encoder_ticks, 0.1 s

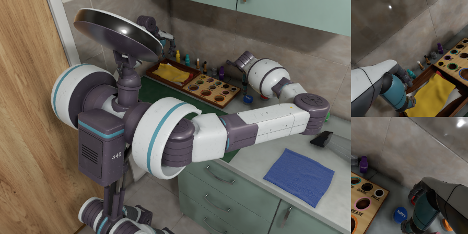R joints 103 39 -91 96 -131 72 -107, 829 -134 102, 0 0 -100, 99 -16 0, 69, tips 21 14 153, 30 103 155, 5 103 154. L joints 61 29 0 89 38 -94 -11, 817 419 166, 0 1 -100, -97 25 0, 31, tips 21 -32 153, 30 -84 155, 6 -84 154. Torso joints 504. Base. Camera -392 -560 1004, 59 46 -66, 58 -81 -5
3216,2493,1016,3137,552,2868,834,69,21,14,153,30,103,155,5,103,154,2746,2383,2046,3060,2477,975,1918,31,21,-32,153,30,-84,155,6,-84,154,504,0,0,2048

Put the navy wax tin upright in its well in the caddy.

3208,2491,1013,3135,544,2862,838,66,21,16,153,30,101,155,5,102,154,2746,2383,2046,3060,2477,975,1918,31,22,-32,153,30,-83,155,6,-83,154,504,0,0,2048
